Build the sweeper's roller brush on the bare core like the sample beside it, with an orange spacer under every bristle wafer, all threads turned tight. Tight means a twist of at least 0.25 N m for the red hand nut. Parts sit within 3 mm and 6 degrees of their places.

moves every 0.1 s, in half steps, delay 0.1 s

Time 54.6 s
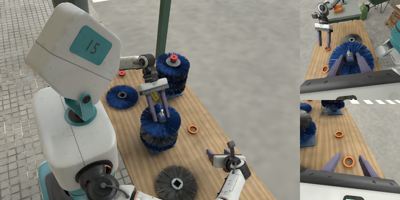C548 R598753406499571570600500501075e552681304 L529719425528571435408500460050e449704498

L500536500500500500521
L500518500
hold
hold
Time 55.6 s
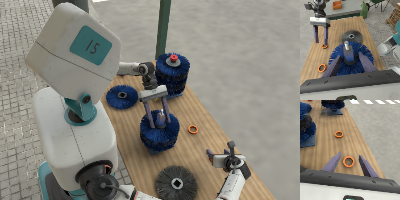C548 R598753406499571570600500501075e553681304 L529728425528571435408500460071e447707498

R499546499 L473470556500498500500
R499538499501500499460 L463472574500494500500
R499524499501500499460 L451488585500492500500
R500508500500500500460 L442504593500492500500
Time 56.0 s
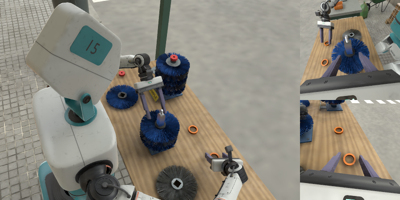C548 R597762405499571571600500502075e552686305 L524722437530571436410500457071e437703502

R501500501500500500460 L439520593499492501500
R500500500500500500460 L440532590499490501503
R501500499500500500490 L438542589500488500500
R500500500500500500490 L437546587501488501500
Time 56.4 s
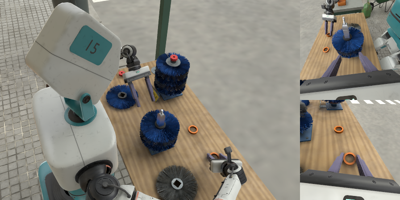C548 R598763405499570571600500502051e552687305 L511726457535570438413500451071e414695505

R500500500500500500490 L438546586501488501500
L440546585500490500500
L440548585500490500500
L437548585501488501500
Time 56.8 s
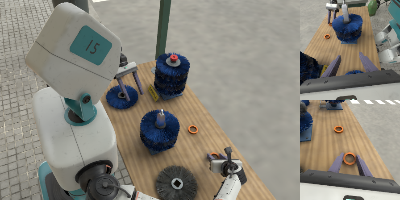C548 R598763405499570571600500502051e552687305 L497736476540570441418500443074e397677504

L440544582501488501500
L446540574500490500500
L459532555500494500500
L474522536501496501500
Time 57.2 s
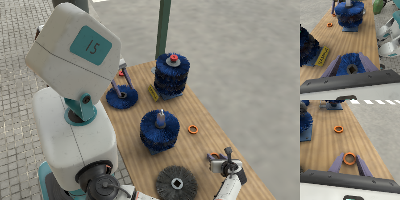C548 R598763405499570571600500502051e552687305 L484746494545570445423500436074e393664502

L488512517
L496504504
hold
hold
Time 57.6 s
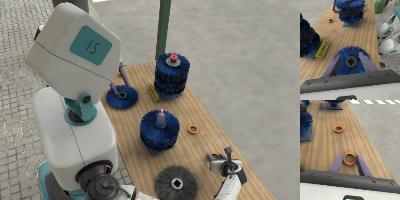C548 R598763405499570571600500502051e552687305 L480749499546571446424500435074e393664502

R497478500
R493450501
R477424508
R456408517
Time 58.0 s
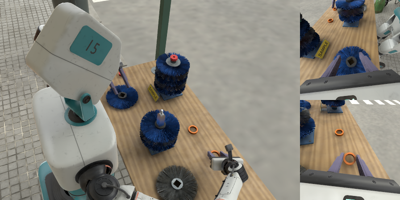C548 R596755406499570571600500501051e552684304 L480749499546571446424500435074e393664502

R436402522e496424476 Le500502500
R423406526
R419408528
R417410529
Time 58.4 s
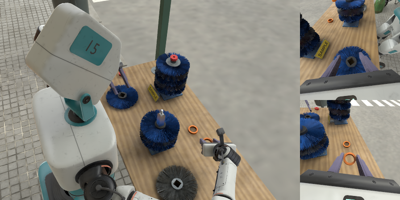C548 R582734411500571571600499501051e551668298 L480749499546571446424499435074e393664502

R414410529
R414410529
R416412530
R414414532e481428518
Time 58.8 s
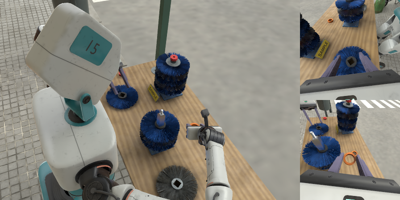C548 R563714417499571571600499501051e548654297 L480749499546571446424500435074e393664502

R409418531
R406426531
R410446530
R417466529
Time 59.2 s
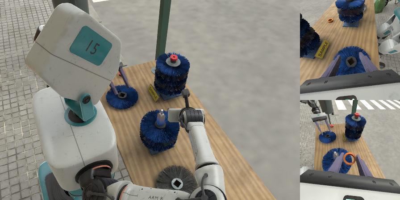C548 R543697424499571571600499501051e543638301 L480749499546571446424500435074e393664502

R429490526
R444510520
R469530510
R490540504e495488524
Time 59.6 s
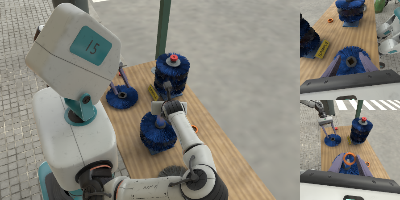C548 R529696429499571571600500502051e539628309 L480749499546571446424500435074e393664502

R497544500
R499540499
R499526499
hold
